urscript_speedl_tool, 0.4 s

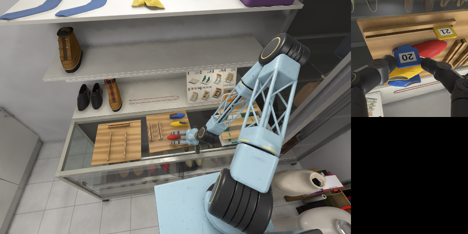R 75 968 547, -34 84 42, -94 -28 -20, 37, tips 0 -32 175, 30 95 176, 0 28 178, -30 94 176. Base. Head -12 53. Camera 1959, 0 80 60, 100 0 0

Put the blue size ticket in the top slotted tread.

speedl(in_tool([-0.091, -0.172, -0.099, 0.00, 0.00, 0.00]), a=5)
rq_move(218)
set_thumb([0.000, 0.000, 0.000])
set_index([0.000, 0.000, 0.000])
set_middle([0.000, 0.000, 0.000])
set_ring([0.000, 0.000, 0.000])
set_base([0.000, 0.000, 0.000])
set_head([0.00, 0.00])
